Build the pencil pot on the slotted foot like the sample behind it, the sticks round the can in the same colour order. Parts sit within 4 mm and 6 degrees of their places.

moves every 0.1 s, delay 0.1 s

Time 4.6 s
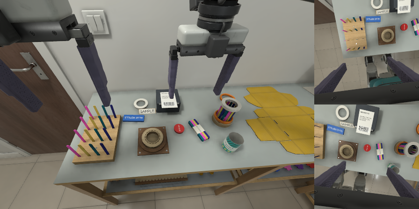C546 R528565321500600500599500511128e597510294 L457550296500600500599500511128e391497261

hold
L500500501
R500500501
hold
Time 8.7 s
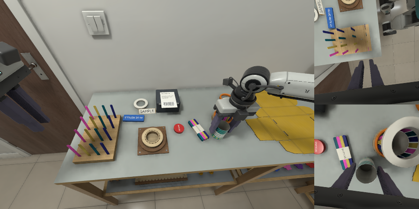C545 R569622325500600500600500505066e625538277 L420576301500600500508500400017e370526248

hold
R500500500500500500497
hold
R500500500500500500497
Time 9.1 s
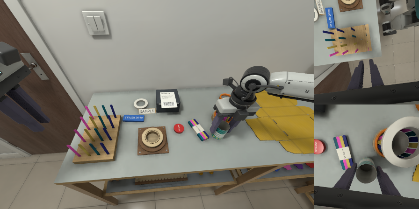C545 R569622325500600500600500505060e625538277 L420576301500600500508500400017e370526248

hold
R500500500500500500497
hold
R500500500500500500497
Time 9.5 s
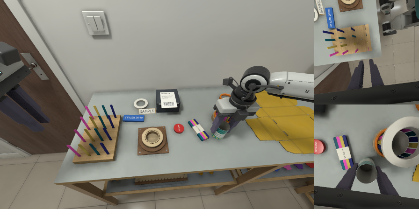C545 R569622325500600500600500505054e625538277 L420576301500600500507500400017e370526248

hold
R499498500
R498487500
R492477499
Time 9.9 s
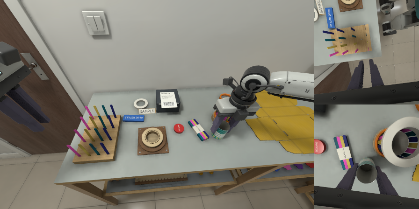C545 R569621325500600500600500505053e625538277 L420576301500600500507500400017e370526248

R474478498e489488514
R454485496e478487527
R445490496e469489534
R444492496
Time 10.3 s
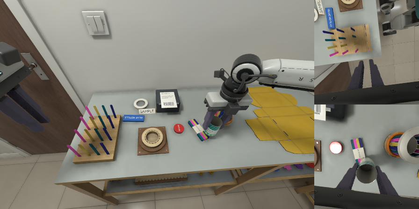C545 R554612324500600500600500505053e620533283 L420576301500600500507500400017e370526248

R444493495
R444494495
R443493496e455492527
R443493495
